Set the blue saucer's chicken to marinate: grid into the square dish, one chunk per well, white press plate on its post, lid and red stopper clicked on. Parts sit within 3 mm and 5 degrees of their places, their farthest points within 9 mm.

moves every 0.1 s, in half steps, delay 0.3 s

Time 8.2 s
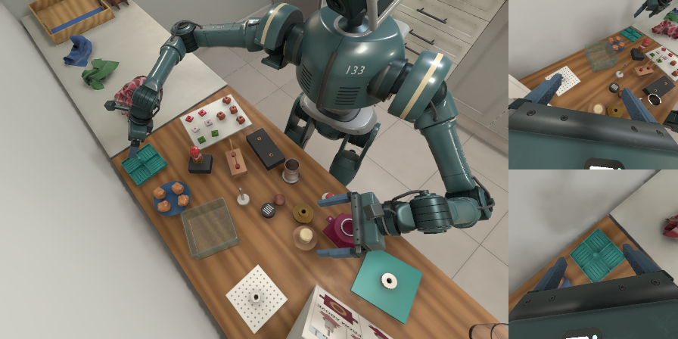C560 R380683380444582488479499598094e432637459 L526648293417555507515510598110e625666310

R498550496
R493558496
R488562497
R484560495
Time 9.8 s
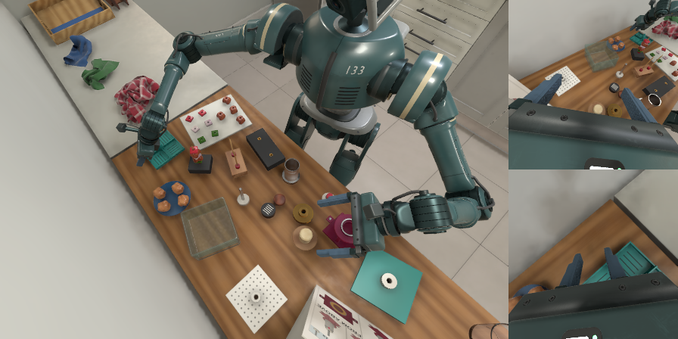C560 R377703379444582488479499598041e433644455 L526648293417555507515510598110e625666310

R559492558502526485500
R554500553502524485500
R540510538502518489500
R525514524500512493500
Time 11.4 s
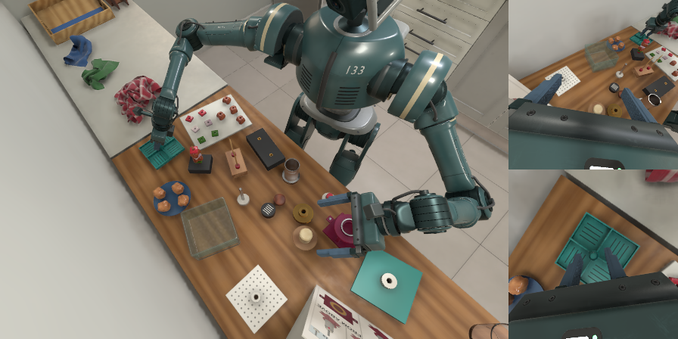C560 R392705396455589502503499600041e435640466 L526648293417555507515510598110e625666310

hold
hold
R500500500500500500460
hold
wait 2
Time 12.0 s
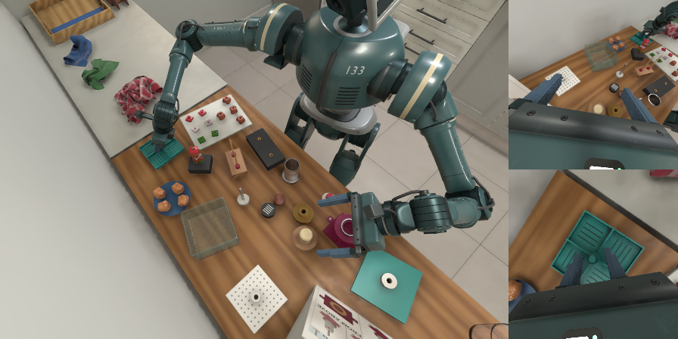C560 R391708396455589502503499600041e435640466 L526648293417555507515510598110e625666310

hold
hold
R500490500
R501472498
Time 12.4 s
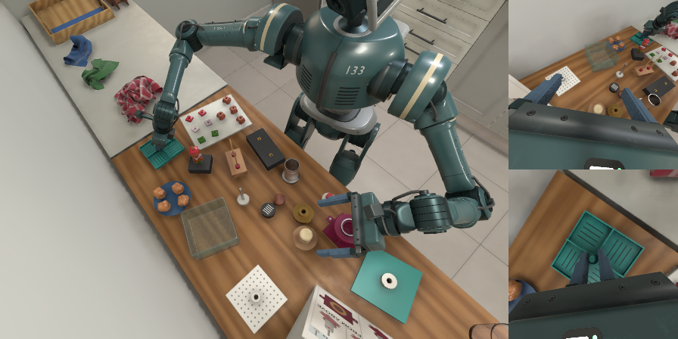C560 R391708396455589502503499600018e435640466 L526648293417555507515510598110e625666310

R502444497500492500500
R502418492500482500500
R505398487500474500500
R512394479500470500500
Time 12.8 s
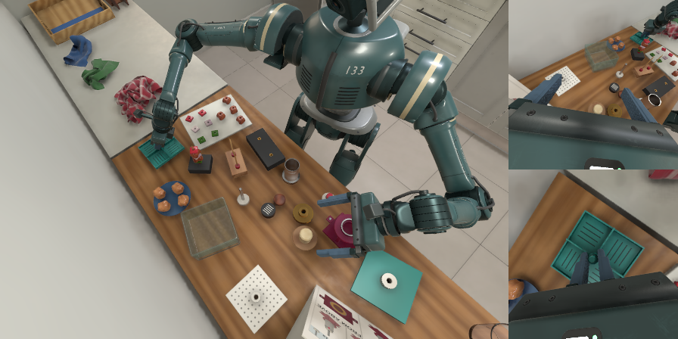C560 R391706396455589502503499600018e435640466 L525648293417555507515510598110e625666310

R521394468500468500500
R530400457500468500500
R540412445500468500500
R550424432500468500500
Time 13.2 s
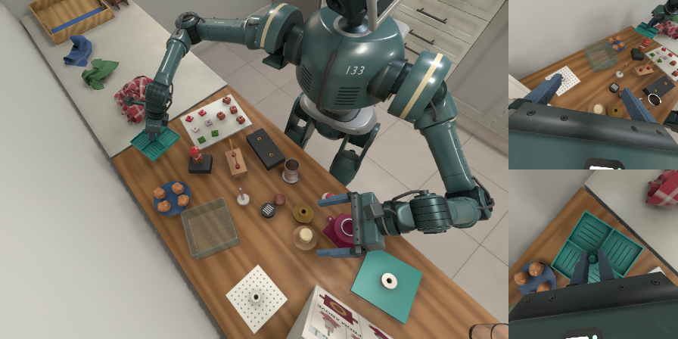C560 R393686393456589495486499599018e435635469 L526648293417555507515510598110e625666310

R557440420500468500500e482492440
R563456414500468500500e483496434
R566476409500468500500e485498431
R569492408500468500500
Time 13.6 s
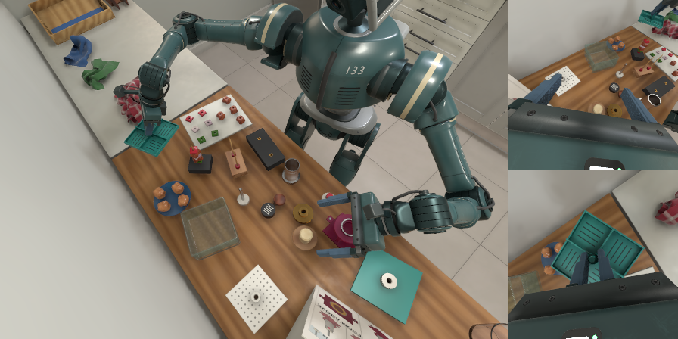C560 R401668382458590485464499593018e433633464 L526648293417555507515510598110e625666310

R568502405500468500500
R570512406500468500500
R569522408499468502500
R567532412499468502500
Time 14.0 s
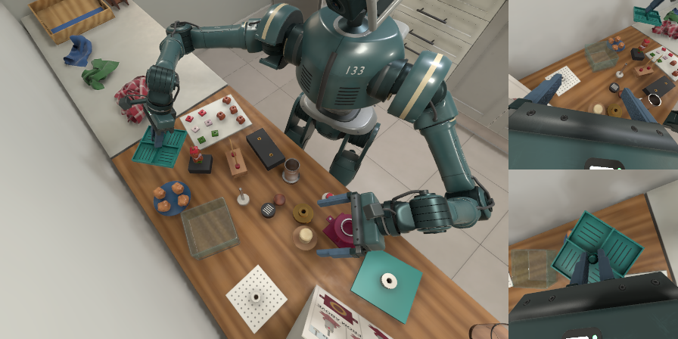C560 R416662361464590475441499580018e430633445 L526648293417555507515510598110e625666310

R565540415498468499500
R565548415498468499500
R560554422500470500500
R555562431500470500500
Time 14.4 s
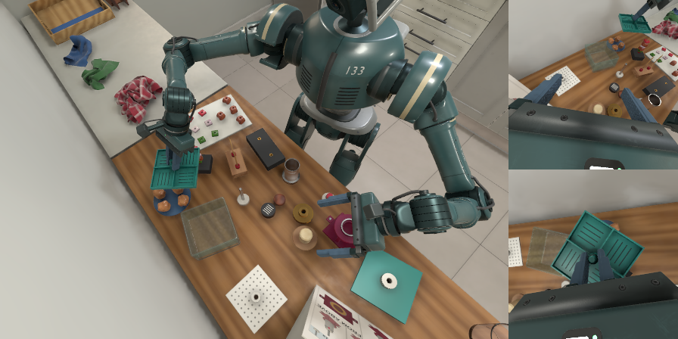C560 R429666344469589468426499567018e430635433 L526648293417555507515510598110e625666310

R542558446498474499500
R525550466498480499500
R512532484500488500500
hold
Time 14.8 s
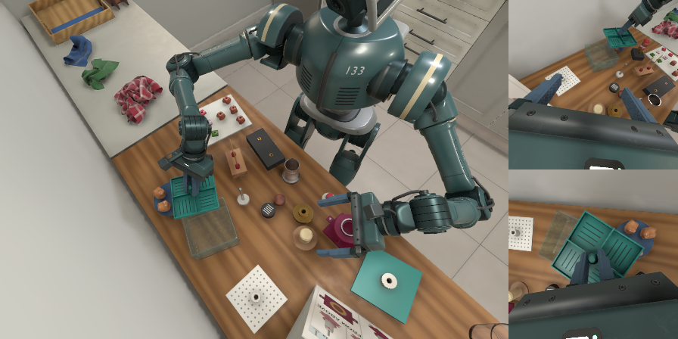C560 R442677328478590462413499549018e434641420 L526648293417555507515510598110e625666310

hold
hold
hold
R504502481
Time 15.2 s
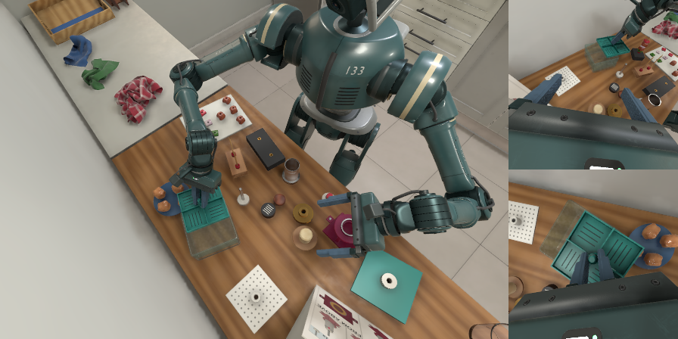C560 R446685323482590460408500540018e435644417 L526648293417555507515510598110e625666310

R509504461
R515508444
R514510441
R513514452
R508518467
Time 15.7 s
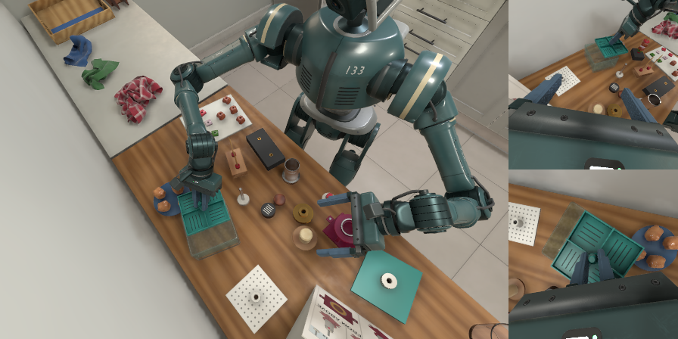C560 R447685320482590460408500540018e436644414 L526648293417555507515510598110e625666310

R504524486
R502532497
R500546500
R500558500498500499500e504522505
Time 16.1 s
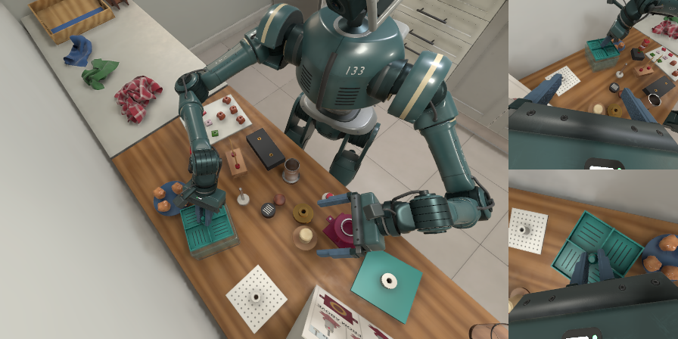C560 R449688310482590460408499540018e441645405 L526648293417555507515510598110e625666310

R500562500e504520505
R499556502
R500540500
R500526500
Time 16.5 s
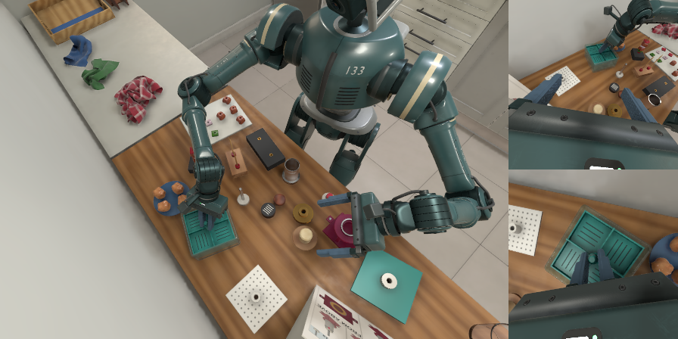C560 R449697309482590459408500540018e442649405 L526648293417555507515510598110e625666310

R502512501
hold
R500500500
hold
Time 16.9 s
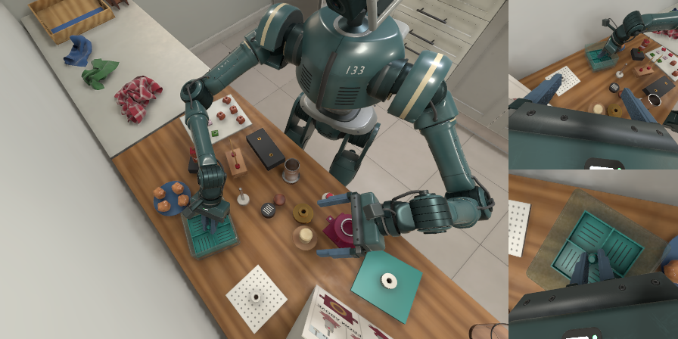C560 R449706309482590459408500540018e443653405 L526648293417555507515510598110e625666310

R500500500500500500516
R500498500
hold
hold
R499498502
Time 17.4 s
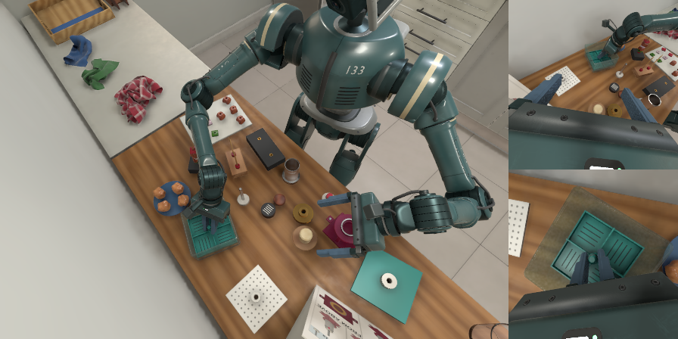C560 R449707309482590459408500540018e443653405 L526648293417555507515510598110e625666310

hold
hold
hold
hold
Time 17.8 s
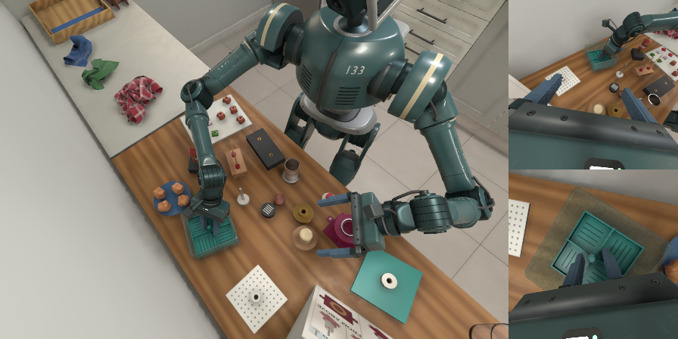C560 R449707310482590459408500540034e443653406 L526648293417555507515510598110e625666310

R500482500500500500516
R500460500
R500430500
R498414503503498499500
R485410517510490499500
R471422534520480498500
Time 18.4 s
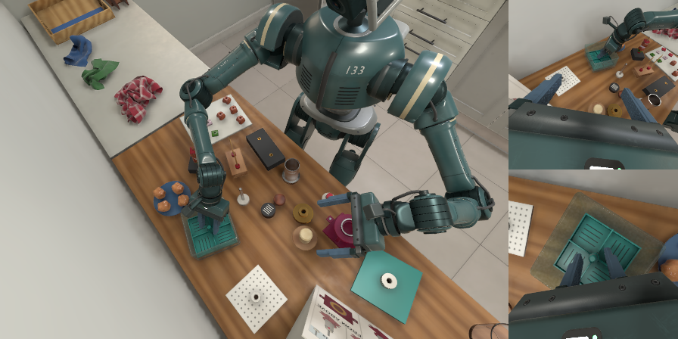C560 R449702310482589459408500540045e442651406 L526648293417555507515510598110e625666310

R450446552524474495500
R439472564525474496500
R430498570525474496500
R433516570524472495500
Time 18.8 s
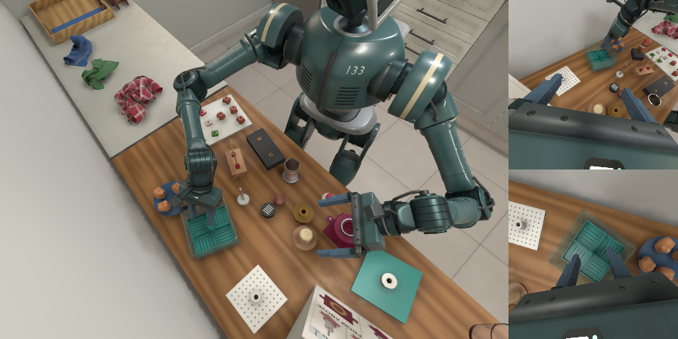C560 R446685313485592464406498533050e439642406 L526648293417555507515510598110e625666310

R434538568525472496500
R443554561525474496500
R455570548525474496500
R470576535523476497500
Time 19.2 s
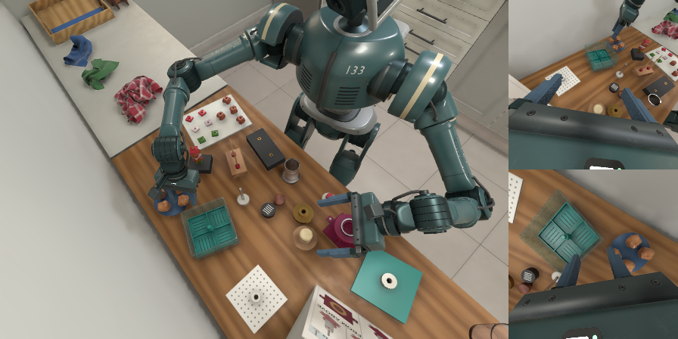C560 R433683326494598479401497514050e436638413 L526648293417555507515510598110e625666310

R484564519517482499500
R493544508510488499500
R499522502505494499500
hold
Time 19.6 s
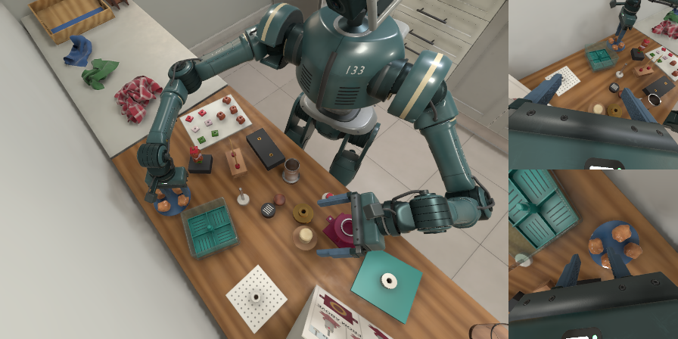C560 R423696337499600495400499495050e436641414 L526648293417555507515510598110e625666310

hold
hold
hold
R500514500500500500496
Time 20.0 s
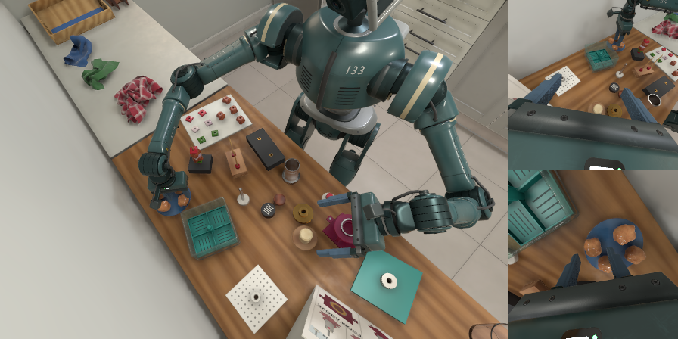C560 R422702338500600501401501489050e437643412 L526648293417555507515510598110e625666310

R500528500
R500542500
R500548500
R500542500
R500528500
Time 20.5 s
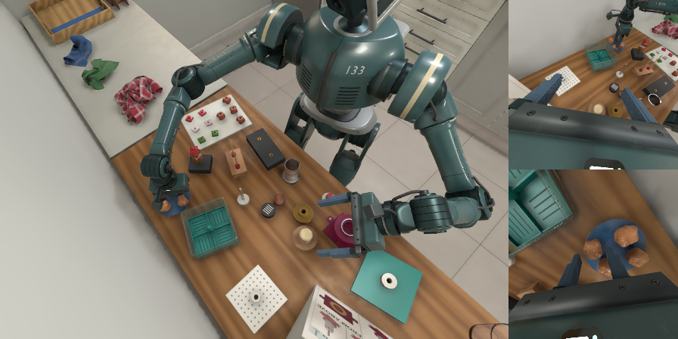C560 R422706338500600501401500489046e437644412 L526648293417555507515510598110e625666310

R498512499
hold
hold
hold
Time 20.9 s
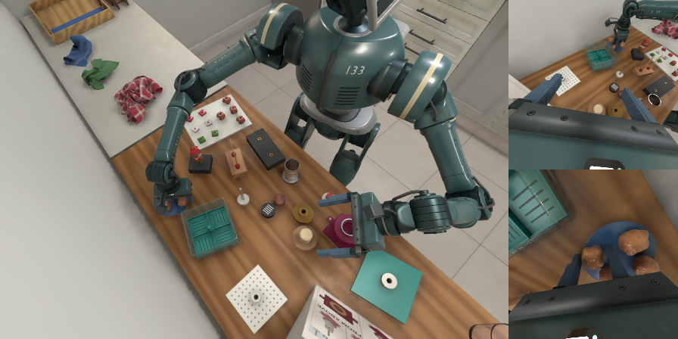C560 R422713338500600501401501489046e439648411 L526648293417555507515510598110e625666310

R500500500500500500496
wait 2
R502500501500500500496
hold
R500500500500500500496
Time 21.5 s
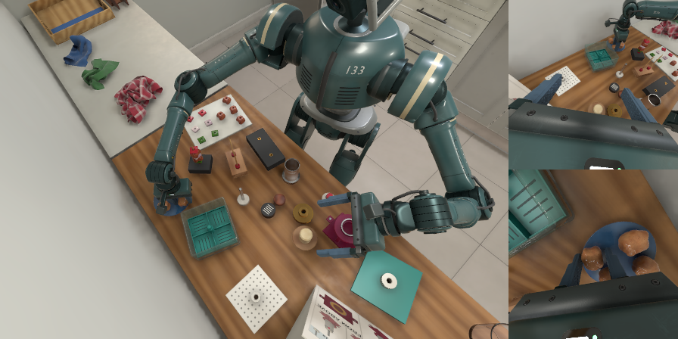C560 R422714338500600501401500489042e439648411 L526648293417555507515510598110e625666310

hold
R500500500500500500496
hold
R500500500500500500496
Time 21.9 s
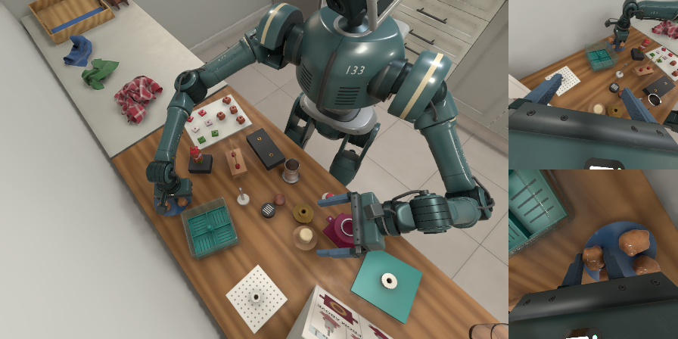C560 R422714338500600501401500489036e439648411 L526648293417555507515510598110e625666310

R500490500
R500474500
R501448498500506500506
R505422496500516500500
R518408490500522500500
R533406480500526500500
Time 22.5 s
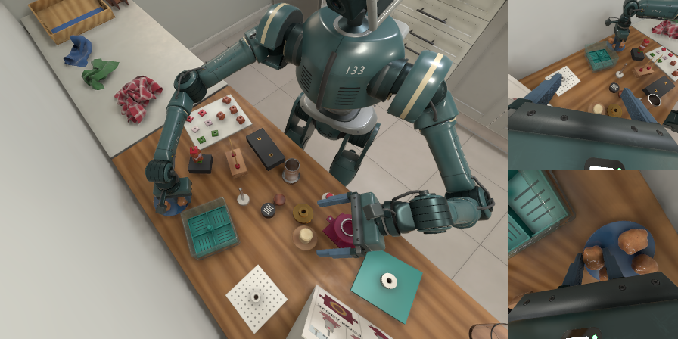C560 R422711338500600501401500489035e438647411 L526648293417555507515510598110e625666310

R549414469500528500500
R565426457500528500500
R576448450501528498500
R584474445501528498500
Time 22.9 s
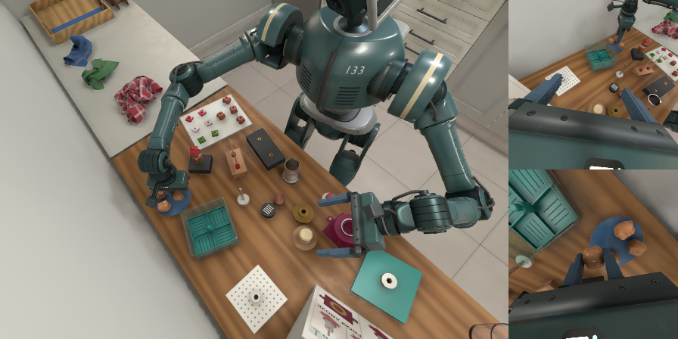C560 R426694336500600500400500504035e437640410 L526648293417555507515510598110e625666310

R584502445500528500500
R576528450500526500500
R556544464500522500500
R533546480500516500500
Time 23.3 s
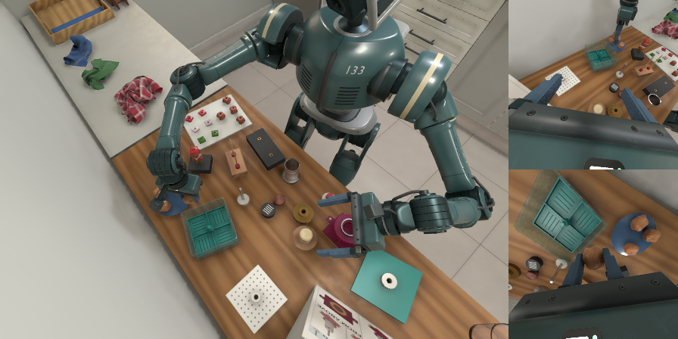C560 R443682325501600501404500526035e443636398 L526648293417555507515510598110e625666310

R511532493500508500500
hold
hold
hold
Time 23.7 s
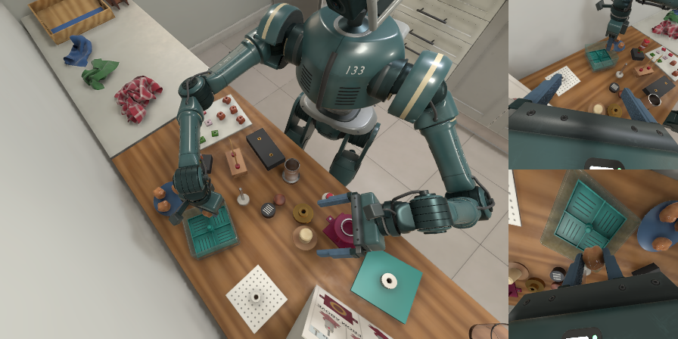C560 R453690319500600501408500539035e447639393 L526648293417555507515510598110e625666310

hold
R502518504500502500500
R505540508
R507562511
R505568512
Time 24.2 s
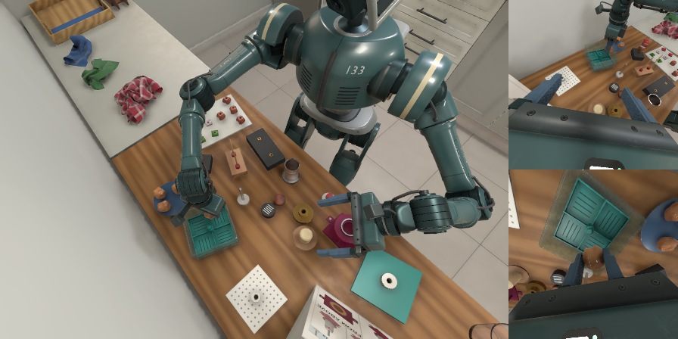C560 R453691318500600501408500540035e448640393 L526648293417555507515510598110e625666310

R504564509
R503554507
R501538503
R500524500
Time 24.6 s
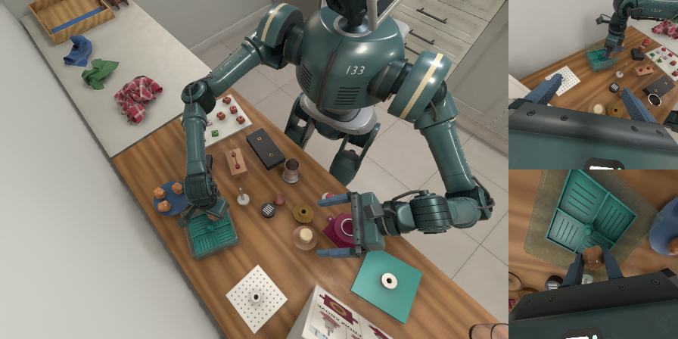C560 R455702320500600501409500541035e447645395 L526648293417555507515510598110e625666310

R500512500
hold
hold
R500498500500500500510
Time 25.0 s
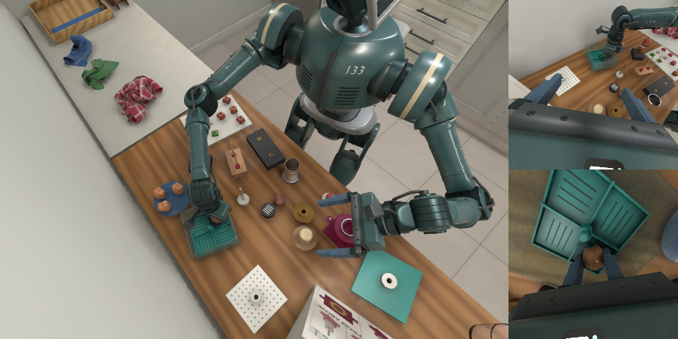C560 R455711321500600501409500541035e448649396 L526648293417555507515510598110e625666310

R498498499500500500504
hold
hold
hold
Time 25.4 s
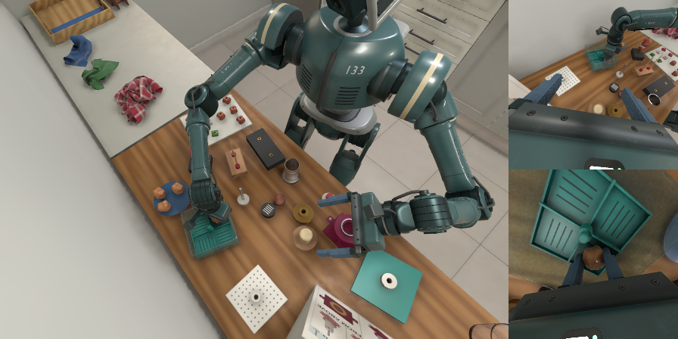C560 R455711321500600501409500541039e448649396 L526648293417555507515510598110e625666310

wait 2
R501480498
R499458497
R497428493
R495414497
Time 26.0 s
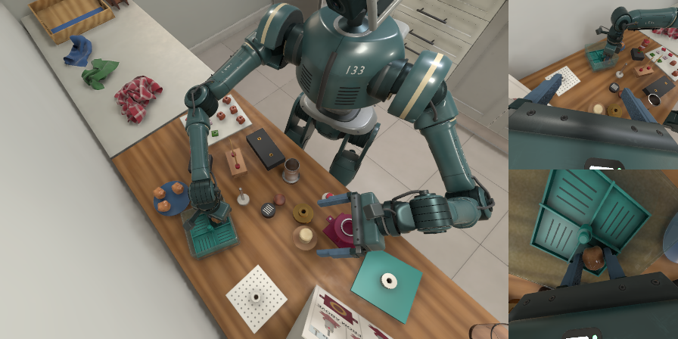C560 R455711321500600501409500541039e448649396 L526648293417555507515510598110e625666310

R492414514493494500500
R481432535486488503500
R456460551479480504500
R433484553475476504500
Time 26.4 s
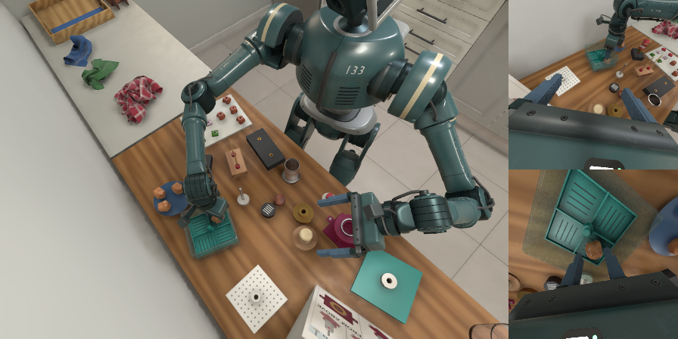C560 R454698320500600501409500541039e447643395 L526648293417555507515510598110e625666310

R418502551475474504500
R413508544475474504500
R409514536474474505500
R408516529472476504500
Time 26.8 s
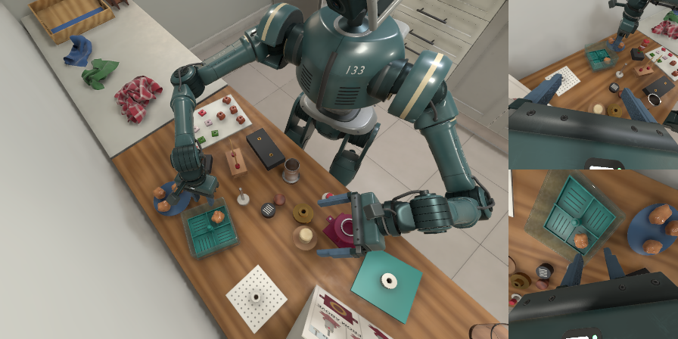C560 R446689329499599487404503529039e437641411 L526648293417555507515510598110e625666310

R410522523472476504500
R408526517474476505500
R414534504475476504500
R425538493476476505500
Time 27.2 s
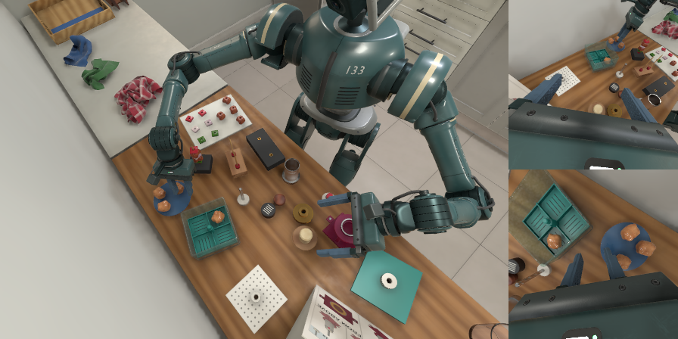C560 R427691337500595468401504510039e432643429 L526648293417555507515510598110e625666310

R446536484481482505500
R471526483486488503500
R489514487
hold
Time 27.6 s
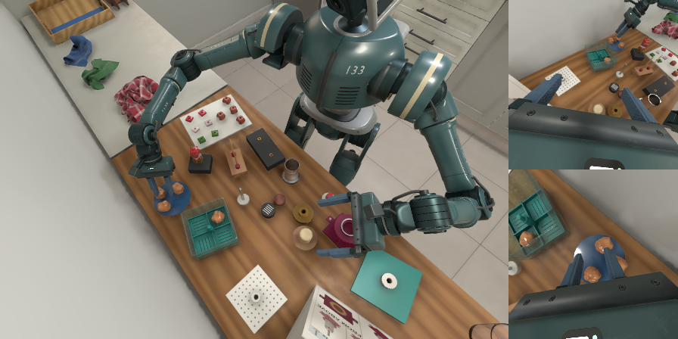C560 R409698338505587452400502492039e432648436 L526648293417555507515510598110e625666310

hold
hold
hold
R500512496500498500514
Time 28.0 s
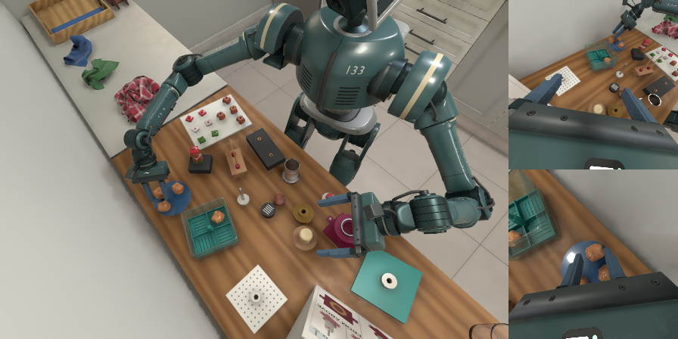C560 R405702336507584447401500487039e433650433 L526648293417555507515510598110e625666310

R501526491
R503542488
R503544488
R502538489
R501526491
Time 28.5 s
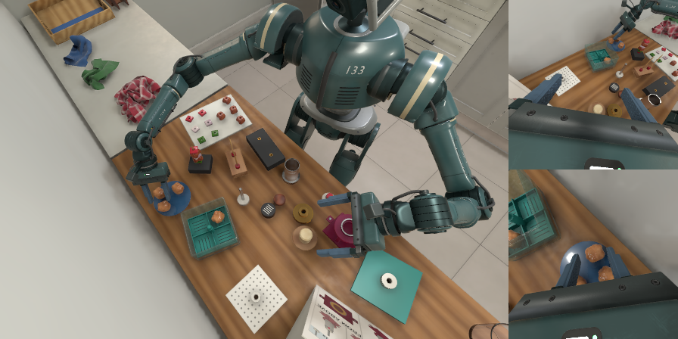C560 R406704335507584447401500486053e434651432 L526648293417555507515510598110e625666310

R500514496
hold
hold
hold
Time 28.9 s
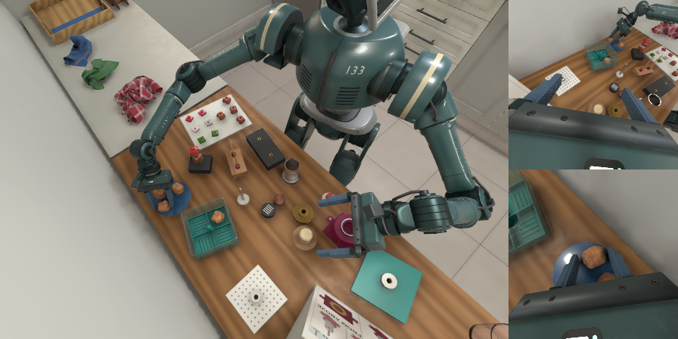C560 R406712333507584447401500486053e435654429 L526648293417555507515510598110e625666310

R500500500500500500496
hold
hold
R500500500500500500496
hold
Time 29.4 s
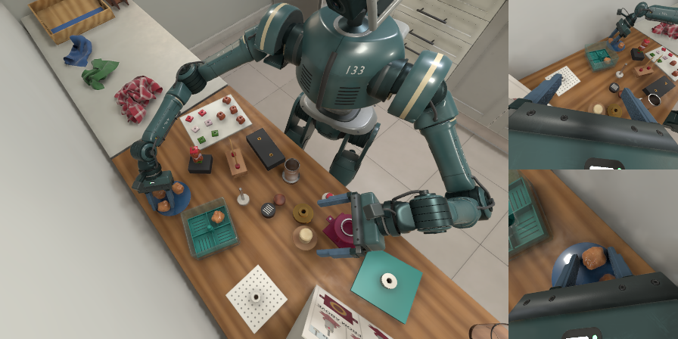C560 R406712333507584447401500486049e435654428 L526648293417555507515510598110e625666310

R500500500500500500496
hold
R500500500500500500496
hold
